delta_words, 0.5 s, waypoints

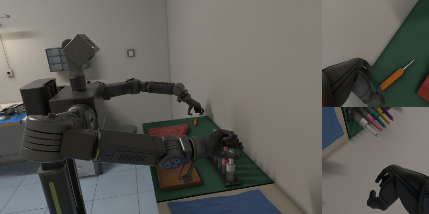R 201 322 531, 91 4 -42, 42 -1 91, 13, tips 14 22 91, 14 57 92, 6 37 63, -8 34 55, -18 33 50. L 186 523 1316, 4 100 2, -98 3 17, 26, tips 13 -13 91, 13 -66 92, 5 -37 62, -8 -34 55, -18 -33 50. Base. Camera 564, -2 32 95, 100 7 0

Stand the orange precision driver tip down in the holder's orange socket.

R left 1 near 1 tipright 1 close 1t500500500i500500500m500500500r500500500l501499499 L down 16 away 9 tipnear 1 tipleft 2 close 1t500500500i500500500m500500500r500500500l500500499 B500499500
